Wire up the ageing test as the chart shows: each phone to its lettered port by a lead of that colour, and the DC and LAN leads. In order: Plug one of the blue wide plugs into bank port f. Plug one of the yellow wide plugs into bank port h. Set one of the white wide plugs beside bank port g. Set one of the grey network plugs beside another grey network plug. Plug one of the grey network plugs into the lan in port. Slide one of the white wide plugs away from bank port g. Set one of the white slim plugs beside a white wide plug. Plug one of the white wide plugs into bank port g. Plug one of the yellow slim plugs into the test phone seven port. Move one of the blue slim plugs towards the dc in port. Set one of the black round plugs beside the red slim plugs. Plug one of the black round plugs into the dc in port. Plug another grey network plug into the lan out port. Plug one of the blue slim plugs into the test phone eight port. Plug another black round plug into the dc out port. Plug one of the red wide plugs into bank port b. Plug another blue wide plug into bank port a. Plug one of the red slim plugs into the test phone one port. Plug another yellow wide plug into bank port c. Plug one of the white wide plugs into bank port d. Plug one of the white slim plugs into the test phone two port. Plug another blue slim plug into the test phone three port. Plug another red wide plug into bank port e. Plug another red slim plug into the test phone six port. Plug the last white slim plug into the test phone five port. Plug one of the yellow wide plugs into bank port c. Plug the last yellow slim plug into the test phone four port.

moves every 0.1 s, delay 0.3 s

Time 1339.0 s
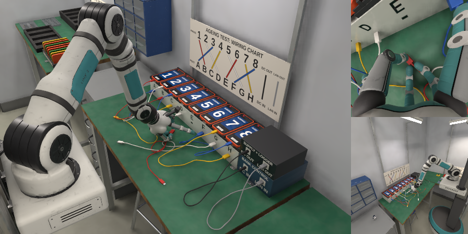C535 R495710527542577548450564442019t500484644i608465633m511515645r490514645l393465634e452569459

R499501499t500499503m499500502r500500502
R499501498t500500502m499500502
R499502498t500503500m498499501r501499501
R499503498t500501500m499500501r500501501l499500499
R499503498t500504498i499500501m499500500r502499499l501501501
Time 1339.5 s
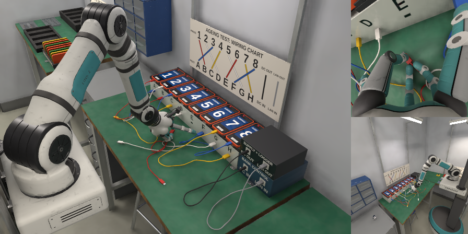C535 R495711527539576551454565439016t500484647i611464631m510513645r491512646l389464631e454569458

R499503497t500507496i496501504m497499498r503497498l506502505
R499503497t500505498i494502505m497500499r503499499
R499502497t500504498i494502505m497500499r503499499l506502505
R499502497t500502499i494502505r502500499l506502505
Ri494502505l506502505
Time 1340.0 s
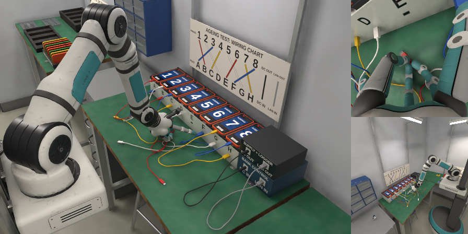C535 R494712527539576551454565439005t500490644i611464631m509508644r493507644l390465632e454569459

R499501498t500499501i494502504m499503502r501502501l506502504
Ri494502504m499503502l506502504
Ri494502504l506502504
Rm498503501r502502501
Rt500501500r502501501l502500501
